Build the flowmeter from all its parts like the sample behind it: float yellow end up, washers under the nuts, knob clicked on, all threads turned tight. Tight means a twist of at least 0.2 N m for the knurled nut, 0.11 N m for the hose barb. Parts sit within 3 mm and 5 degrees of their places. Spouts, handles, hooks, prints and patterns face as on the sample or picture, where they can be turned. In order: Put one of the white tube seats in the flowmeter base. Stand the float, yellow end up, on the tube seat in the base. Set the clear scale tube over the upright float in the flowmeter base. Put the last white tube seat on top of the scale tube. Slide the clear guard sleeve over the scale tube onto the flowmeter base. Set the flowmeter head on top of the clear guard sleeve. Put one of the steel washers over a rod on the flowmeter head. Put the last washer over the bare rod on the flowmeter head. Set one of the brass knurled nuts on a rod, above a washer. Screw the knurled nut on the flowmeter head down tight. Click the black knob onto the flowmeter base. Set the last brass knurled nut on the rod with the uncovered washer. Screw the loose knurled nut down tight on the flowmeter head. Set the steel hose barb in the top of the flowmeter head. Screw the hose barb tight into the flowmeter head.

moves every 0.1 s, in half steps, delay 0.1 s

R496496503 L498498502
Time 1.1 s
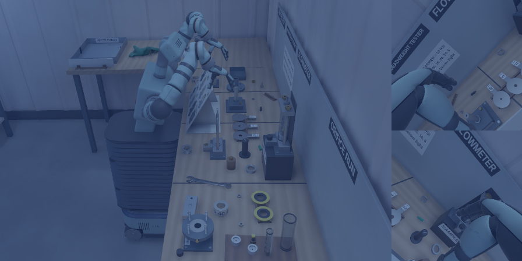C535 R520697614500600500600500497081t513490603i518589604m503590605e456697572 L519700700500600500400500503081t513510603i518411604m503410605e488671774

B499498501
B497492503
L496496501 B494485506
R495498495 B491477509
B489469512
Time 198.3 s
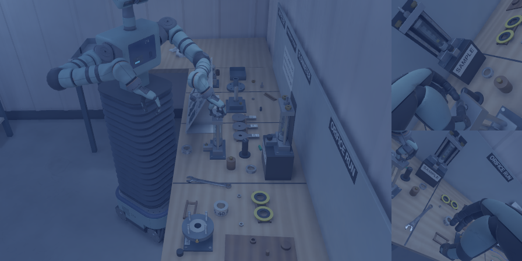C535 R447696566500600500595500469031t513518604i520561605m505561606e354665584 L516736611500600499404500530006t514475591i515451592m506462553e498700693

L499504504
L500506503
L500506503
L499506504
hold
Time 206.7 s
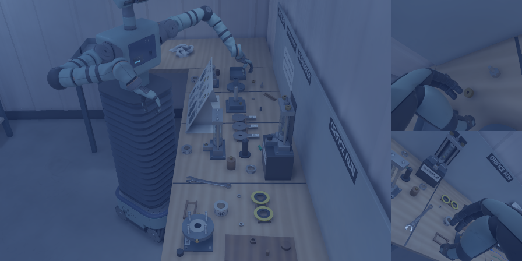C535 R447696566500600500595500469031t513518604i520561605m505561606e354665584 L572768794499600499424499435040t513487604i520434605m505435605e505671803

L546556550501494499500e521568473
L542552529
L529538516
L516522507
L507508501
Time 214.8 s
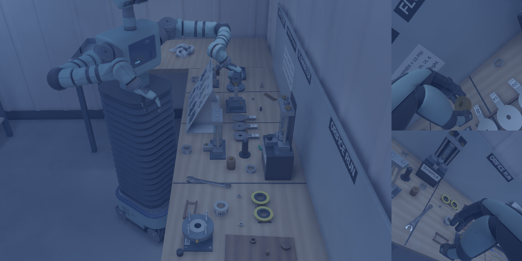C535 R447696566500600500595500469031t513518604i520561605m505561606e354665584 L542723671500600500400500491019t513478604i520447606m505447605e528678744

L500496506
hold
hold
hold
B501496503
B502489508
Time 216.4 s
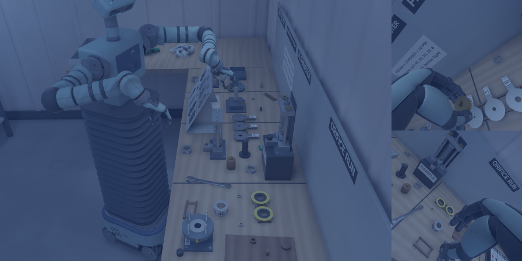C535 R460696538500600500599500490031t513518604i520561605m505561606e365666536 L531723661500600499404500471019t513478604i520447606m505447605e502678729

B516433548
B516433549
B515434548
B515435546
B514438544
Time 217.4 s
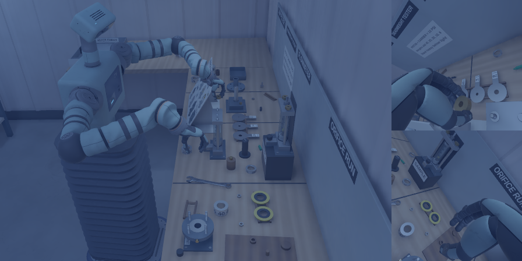C535 R493696498500600501597500524031t513518604i520561605m505561606e404666465 L518723638501600500420500440019t513478604i520447606m505447605e468678693

B506472520
B504480514
B502488508
hold
hold
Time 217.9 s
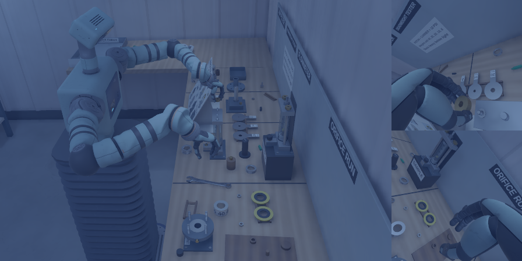C535 R502696491500600501595500530031t513518604i520561605m505561606e415665452 L517723632500600500424500435019t513478604i520447606m505447605e463678685

hold
hold
hold
hold
hold
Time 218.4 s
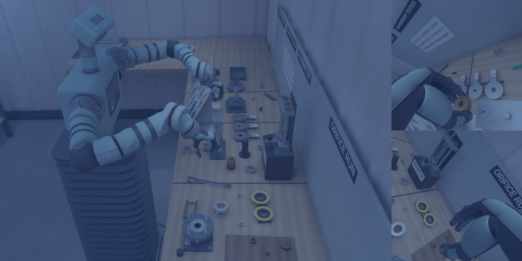C535 R501696492500600500595500530031t513518604i520561605m505561606e415665452 L516723633500600499424500435019t513478604i520447606m505447605e463678684

hold
hold
L497498505
L494508503
L494516501500502500500
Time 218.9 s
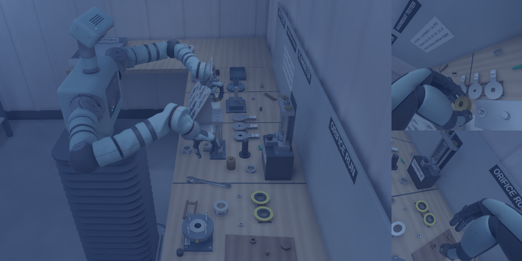C535 R501696492500600500595500530031t513518604i520561605m505561606e414665452 L516723633501600500424500435019t513478604i520447606m505447605e463678684

L496520501
L496520501500502500500
L496512503
L496502503
hold
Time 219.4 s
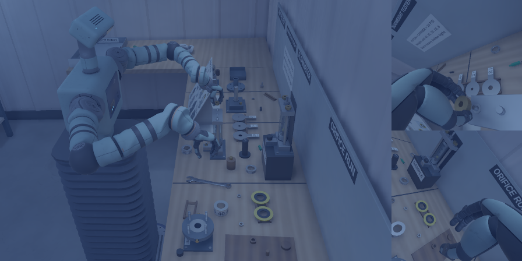C535 R501696492500600500595500530031t513518604i520561605m505561606e415665452 L516728633500600500423500436019t513478604i520447606m505447605e462681684

hold
L500502500
L504506499
L502512500
L500516502
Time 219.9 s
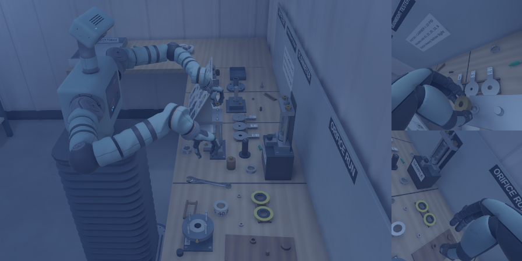C535 R501696492500600500595500530031t513518604i520561605m505561606e415665452 L517729633500600500423500436019t513478604i520447606m505447605e462682684

L498514502
L498512500
L496510501
L496508503
hold
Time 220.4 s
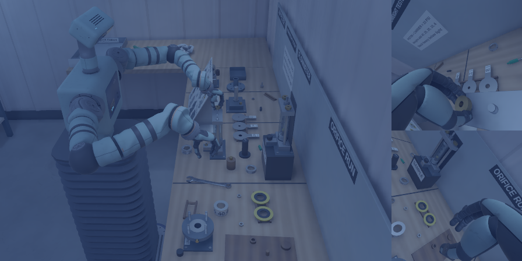C535 R501696492500600500595500530031t513518604i520561605m505561606e414665452 L517734632500600500423500436019t513479604i520447606m505447605e462684684

L499500504500500502500
hold
hold
L498500502500544500500t502487497i499508497
L498500502500588500500t502486497i499509497m500504499
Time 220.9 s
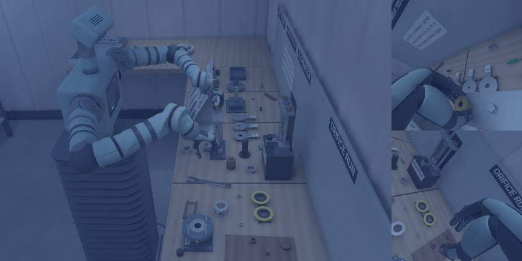C535 R501696491500600500595500530031t513518604i520561605m505561606e415666452 L517734632499600500420499440019t513479604i520447606m505448605e462685683

L499500504498604500500
L499500504498606500500
L498500502500608498500i498509497
L498500500498608498500
L498500500498606498500
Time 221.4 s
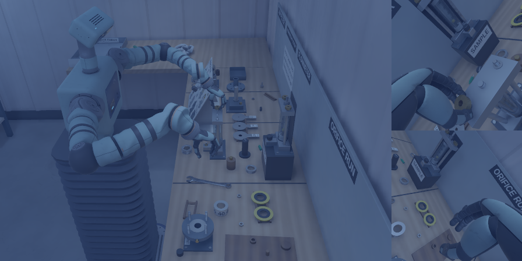C535 R501696492500600500595500530031t513518604i520561605m505561606e415666452 L517734632499600501406499533018t514478604i521446606m505447605e450687698

L498500502498604498500
L498500502498604500500
L498500502498606500500
L498500500498606500500
L496500501498606500500
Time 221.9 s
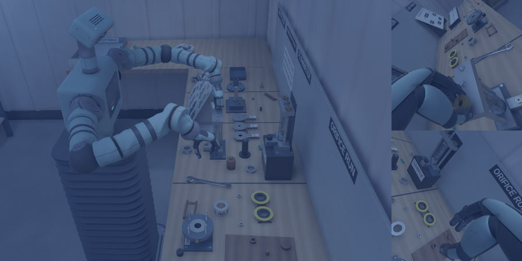C535 R501696491500600500595500530031t513518604i520561605m505561606e415666452 L517734632499600501476499597018t514477604i521446606m505447605e452689696

L496500503500606500500t499488497
L496500503500606500500
L494500503500606500500
L496500503500600500500
L498500502500562498500
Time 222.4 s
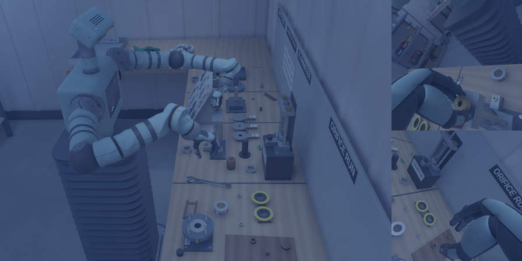C535 R501696491500600500595500530031t513518604i520561605m505561606e415665452 L517734632499600500568501573018t512477604i521447605m505447605e466689675

L497500505500522498500
hold
L499500504
Lt502487496m500506498
Lt502491498i498507498m500504499
L499500504502498500500t501497499i499502499m500501499
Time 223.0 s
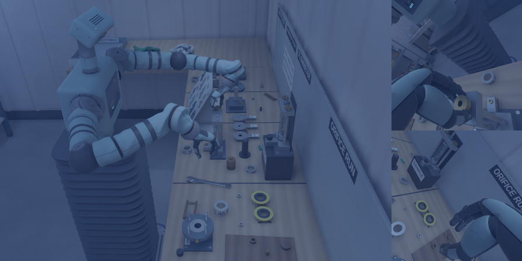C535 R501696492500600500595500530031t513518604i520561605m505561606e414665452 L517734632500600499580500560018t512477604i521447605m505447605e470687668

L499498504502496500500t500501500i500499500m500499500
L497496505500492500500i500499500m500499500
L497494505500482500500t500502500i500499500m500498500
L497496505500450500500t500502500i500498500m500498500
L497496505500416500500t500504500i500495500m500495500
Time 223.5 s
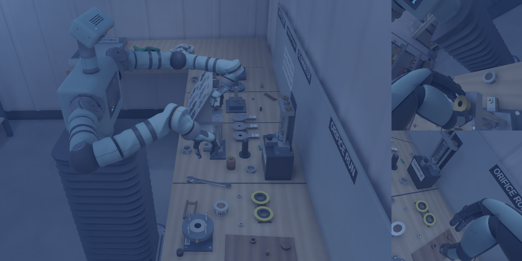C535 R501696491500600500595500530031t513518604i520561605m505561606e415665452 L517734632500600500575500566022t512479604i521444606m505444606e469687670

L497496505498402500500t500502500i499495500
L498496502498398498500i499497500
L498496502500398498500e444498573
L498496500498400500500
L500498500498400500500
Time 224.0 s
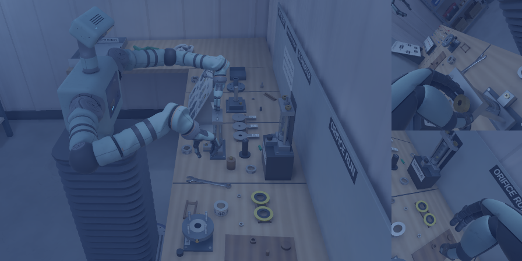C535 R501696492500600500595500530031t513518604i520561605m505561606e414665452 L517734633500600501497499600030t512482604i520439606m505440606e455690691

L500498500500398498500
L498498500500398498500
L496496499498400498500
L498496498498400498500
L500496500500400498500
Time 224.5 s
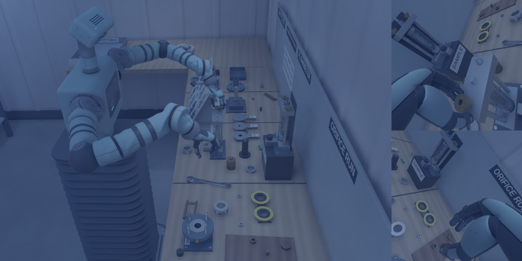C535 R501696492500600500595500530031t513518604i520561605m505561606e415666452 L516734632499600501416499554030t512482604i520439606m505439606e448684700

L500496500500398500500
L500496502500398500500
L498496502502398500500
L498496500504406499500
L498496500504442499500
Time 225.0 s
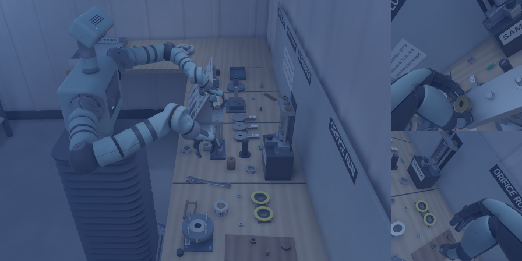C535 R501696492500600500595500530031t513518604i520561605m505561606e415666452 L517734633499600499407499462030t512482604i520439606m505439606e458684690

L498496502502480500500
hold
hold
hold
hold
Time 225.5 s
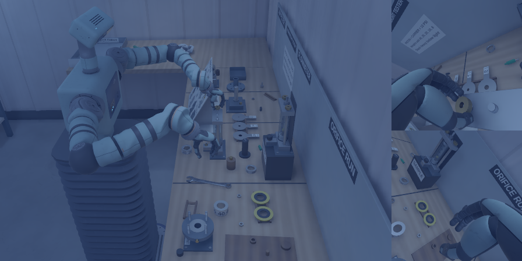C535 R501696492500600500595500530031t513518604i520561605m505561606e414665452 L517733632500600500420500440030t512482604i520439606m505439606e462683684

Lt500494500i500506500m500506500
L498498500
Lt500499500i500506500m500506500
Li500507500m500506500
Li500506500m500506500
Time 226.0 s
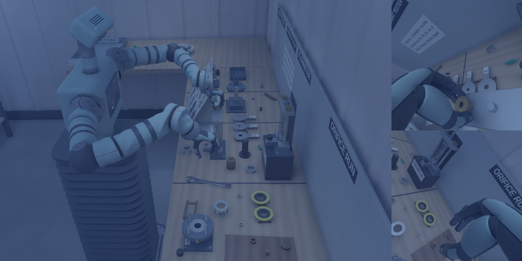C535 R501696491500600500595500530031t513518604i520561605m505561606e415665452 L517733632500600500420500440022t512480605i520445606m505445606e462683684

Li500501500m500506500
Lt501492498i499504498m500502498
Lt502485497i499506498m500504497
Li499506498
Lt501487497
L498498500500522500500i499507498
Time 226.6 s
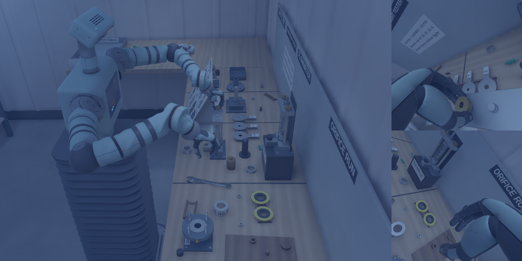C535 R501696492500600500595500530031t513518604i520561605m505561606e414665452 L517734632500600500420500440019t513479604i520447606m505448605e462683684

L498498500498564500500
L498498502498592500500
L496498503500602500500t501487497m500507497
L496498503500604500500t501485496i498509497
L496500501498606500500t501484496m499508497
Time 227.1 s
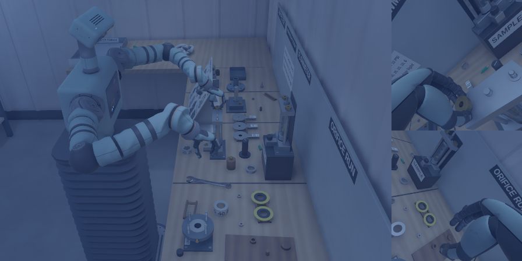C535 R501696492500600500595500530031t513518604i520561605m505561606e414665452 L517734632499600500400499496019t513478604i521447606m506448605e453685695

L496500501498604500500i498511497
L496498503498602500500t501485496
L496498503498602500500
L496500503498604500500
L496500503498604500500
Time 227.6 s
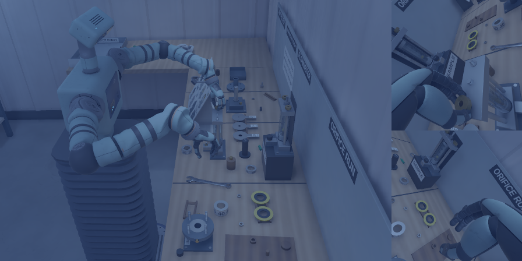C535 R501696492500600500595500530031t513518604i520561605m505561606e414665452 L517734632500600501442499581018t513477604i521446606m505447606e449685699

L496500503498604502500
L497498505500604502500
L497498505500604500500
L497500505500604500500
L497500505500604500500
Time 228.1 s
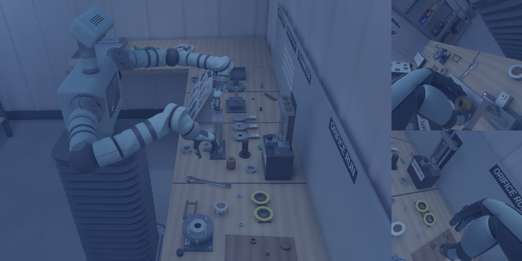C535 R501696491500600500595500530031t513518604i520561605m505561606e414665452 L517734632500600500536500593018t513477604i521446606m505447606e462689683

L497498505502580500500
L499498504502536500500
L497500505502508500500
L497498507i497511496
hold
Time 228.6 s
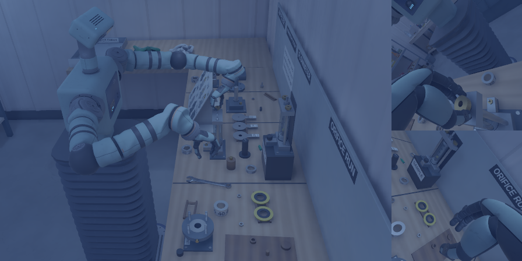C535 R501696491500600500595500530031t513518604i520561605m505561606e415665452 L516734632500600499581500559018t512477604i521447606m505447606e470687668

Lt501493498i499506498m500505498
L499498504500496500500t501500500i501500500m500501500
L499498504500492500500t500501500i501499500m500499500
L499498504500488500500t500502500i500499500m500498500
L499500504502464500500t500502500i500498500m500498500
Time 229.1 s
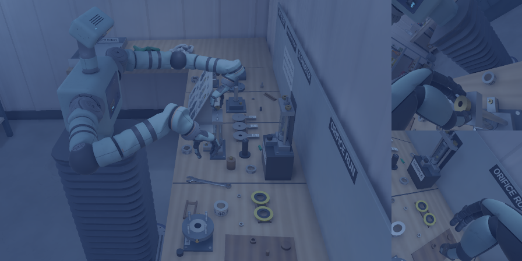C535 R501696491500600500595500530031t513518604i520561605m505561606e415665452 L517734632500600500579500562021t512479604i522445606m504445606e469687669

L496500503502430500500t500503500i499498500m500498500
L496498503500406500500t501504500i499493499m500495499
L498496502498398500500t501502500m501495499e446508583
L498496502498396498500i499497499m501497499
L498496500500396498500
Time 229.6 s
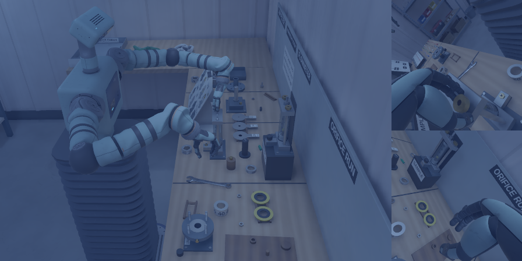C535 R501696492500600500595500530031t513518604i520561605m505561606e414665452 L517734632499600501517499599031t512482604i521438605m505439605e460689685

L498496500498398500500m500501500
L498496498498398498500t500499500i500501500
L498496498498398498500
L498494498498400498500
L498496498500400498500
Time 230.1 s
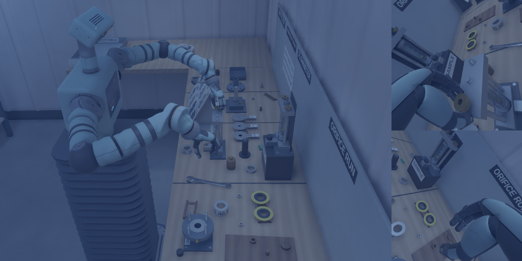C535 R501696492500600500595500530031t513518604i520561605m505561606e415665452 L517734633499600501428498570029t513482604i520439605m505440605e449684699

L498496500500398498500
L498496500498398498500
L500496500500398498500
L500496500502398500500
L498496500502398500500
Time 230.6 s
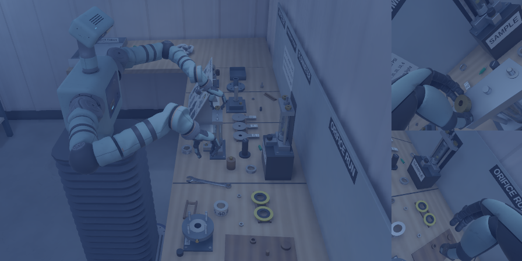C535 R501696492500600500595500530031t513518604i520561605m505561606e415665452 L517734632500600499402499481029t513481604i520440605m505440605e454683694

L498496500502422500500
L498496500502462500500
hold
hold
hold
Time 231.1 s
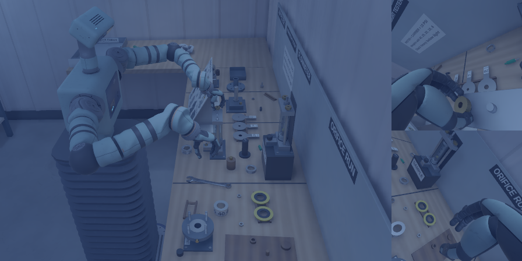C535 R501696491500600500595500530031t513518604i520561605m505561606e414665452 L517734632500600500421500439029t513481604i520440605m505440605e462682684

hold
Lt500496500i500505500m500505500
hold
Lt500499500i500505500m500505500
Lt500501500i500505500m500505500
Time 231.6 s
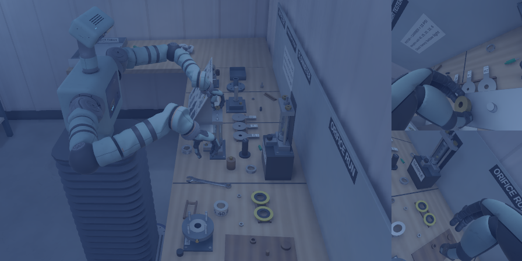C535 R501696492500600500595500530031t513518604i520561605m505561606e415665452 L517734632500600500420500439023t512480604i520444605m505444605e462682684

Li500505500m500505500
Li500505500m500505500
Lt501496499i499501499m500501499
Lt501489498i499503499m500503498
Lt502483496i498506498m500506497
Lt501483496i499507498m500507497
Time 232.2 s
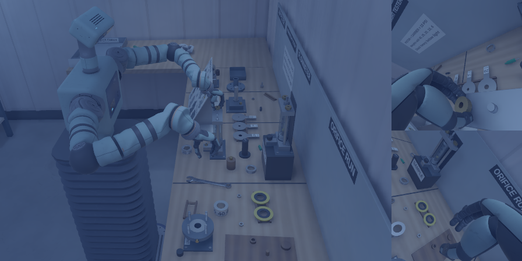C535 R501696492500600500595500530031t513518604i520561605m505561606e414665452 L517734632500600500420500439020t513480604i520447605m505448605e462682684

L498498502500524500500i499509497m500508497
L498498502498566500500t501484496
L496498503498592500500
L496498503500602500500
L496498501500604500500
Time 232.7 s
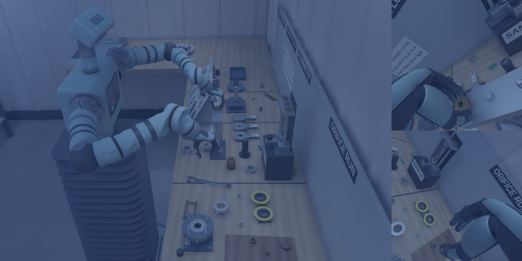C535 R501696492500600500595500530031t513518604i520561605m505561606e414665452 L517734632499600500403499477018t513478604i521447605m506448605e456684692

L496498501498604500500
L496498503498604500500
L496498503498604498500
L496498503498602500500
L496498503498602500500
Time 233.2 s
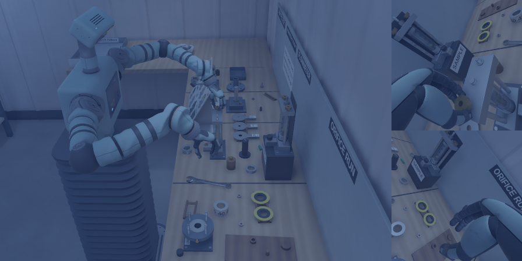C535 R501696492500600500595500530031t513518604i520561605m505561606e414665452 L517734632500600501428499569018t513477604i521446605m506447605e448683700

L496498503498604500500
L496498503498604502500
L496498503498606502500
L497498505500604500500
L495498505500602500500t500486496i498510497m499510496
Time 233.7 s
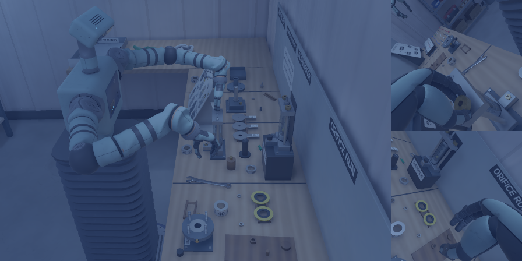C535 R501696491500600500595500530031t513518604i520561605m505561606e414665452 L517734632499600500517500598018t513477604i521446605m506447606e459689687

L495498505500604500500
L497498505502580500500
L499498504502536500500
hold
L497498507502500500500
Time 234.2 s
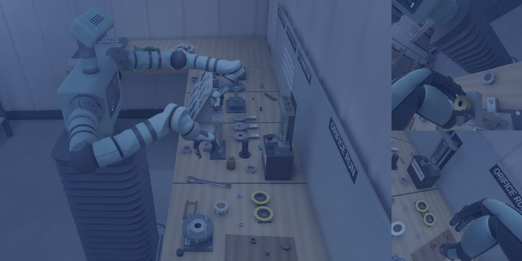C535 R501696491500600500595500530031t513518604i520561605m505561606e414665452 L517734632499600499580501560018t512477604i521446605m505447606e470686668

hold
Lt501493498i499505499m500505498
L499498504502496500500t501500500i501500500m500501500
L497498505500492500500t500501500i500499500m500499500
L497498505500488500500t500502500i500499500m500499500
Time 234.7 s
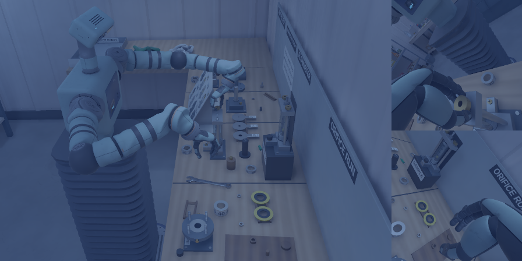C535 R501696491500600500595500530031t513518604i520561605m505561606e414665452 L517734632499600500580500560019t512478604i521446606m505446606e470686668

L499498504502466500500t500502500i499498500m500498500
L499498504502430500500t500503500i500497500m500498500
L497498505500406498500i500496499m500496499
L496498503500398498500e447506587
L496496503498398500500i500498500
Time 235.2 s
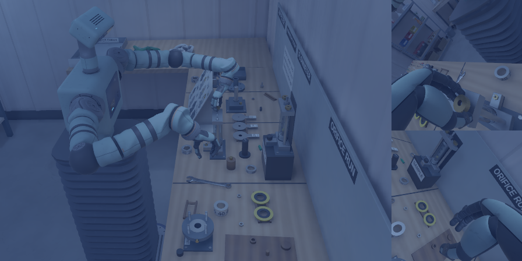C535 R501696492500600500595500530031t513518604i520561605m505561606e414665452 L517734632500600501544499590026t512481604i521442606m505442606e463689681

L498496502498398498500i499499500m500498500
L498496500500398498500t501500500m500499500
L498498498498398498500
L498496498498398498500
L496496501498400498500
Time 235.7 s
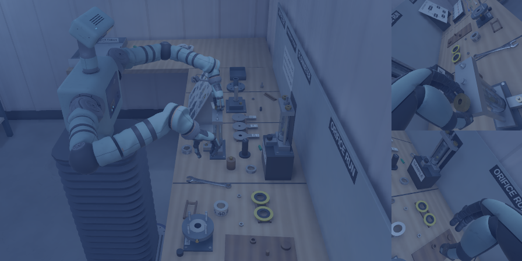C535 R501696492500600500595500530031t513518604i520561605m505561606e415666452 L517735633499600501451499587029t512482604i520440605m505440605e450685698

L496496501498400498500
L498496498500398500500
L500496500500398500500
L500496500500398498500
L500496500502398498500
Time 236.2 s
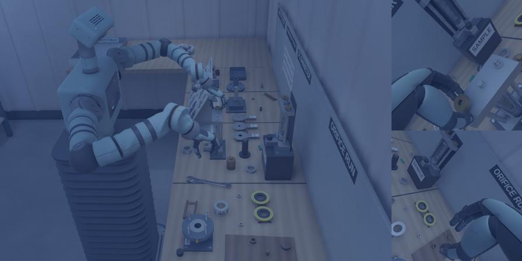C535 R501696492500600500595500530031t513518604i520561605m505561606e415666452 L516734633499600500400499509029t513482604i520440605m505439605e452681697

L498498500502398500500
L498496500502422500500
L498494502502464500500
hold
L496498503
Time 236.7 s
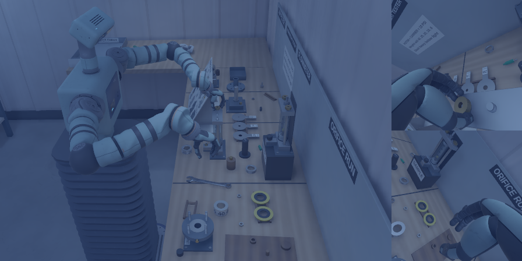C535 R502696491500600500595500530031t513518604i520561605m505561606e415666452 L517734632500600499420500440029t513482604i520440605m505439605e462681685

hold
Lt500495500i500504500m500505500
hold
Li500504500m500505500
Lt500501500i500504500m500505500
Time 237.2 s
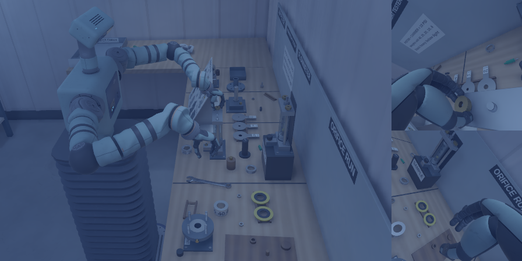C535 R501696492500600500595500530031t513518604i520561605m505561606e415666452 L517734632500600500420500440024t513480605i520443605m505443605e463681684

Li500504500m501505500
Li500504500m501505500
Lt501496499i499500500m500501499
Lt501488498i499502499m499503498
Lt502482496i499505498m499505497
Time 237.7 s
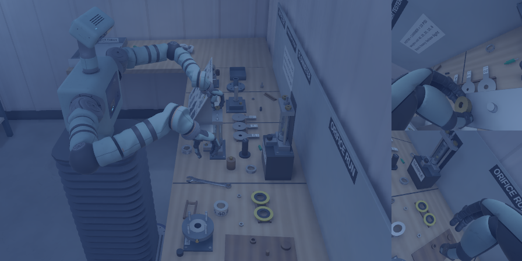C535 R501696492500600500595500530031t513518604i520561605m505561606e415666452 L517734632500600500420500440021t512481605i520447605m506447606e463681684

Lt502482495i499507498m500507497
L498498502500522500500i499508498m500508497
L498498502500564500500t501484495
L498498502500594500500
L498498502500602500500
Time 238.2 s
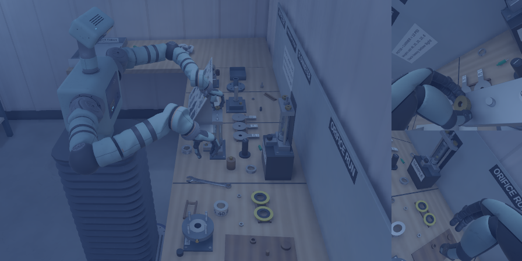C535 R501696491500600500595500530031t513518604i520561605m505561606e415666452 L517734632500600500409500459018t513478604i520446605m505447605e459682689

L498498502498604500500
L498498502498604500500
L496498503498604500500
L496498503498604500500
L498498502498602500500
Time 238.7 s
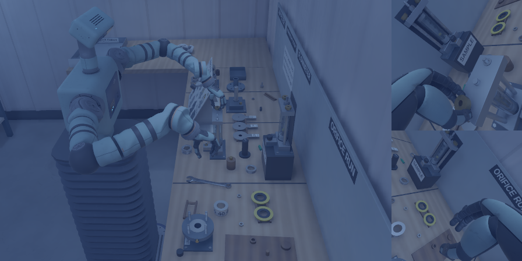C535 R501696492500600500595500530031t513518604i520561605m505561606e415666452 L517734632499600501416499554018t514477604i520446605m505447605e449682700

L496498503498602500500
L496498503498604500500
L496498503498604500500t499486496i498510497
L496498503498604502500
L496498503500604502500
